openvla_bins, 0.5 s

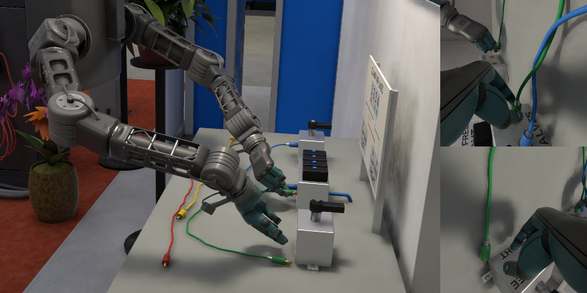R 135 207 1316, 75 65 -14, -1 23 97, 12, tips 15 28 124, 15 66 125, 6 44 74, -10 41 66. L 172 118 1569, 74 67 8, 22 -35 91, 2, tips 16 -35 124, 16 -59 125, 6 -45 62, -10 -43 56. Base. Camera 1518, 3 -94 -33

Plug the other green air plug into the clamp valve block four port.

128 128 128 128 128 128 0 128 134 129 128 120 128 128 128 128 128 128 128 128 128 128 128 128 128 1 128 128 128 128 128 128 128 128 128 128 128 128 128 128 128
